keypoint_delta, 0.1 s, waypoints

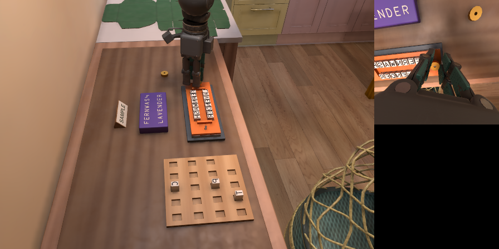R 22 496 705, 0 100 -1, 32 1 95, 21. Camera 555, 1 70 71, 100 -1 0

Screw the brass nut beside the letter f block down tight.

R502500503501500522498500477
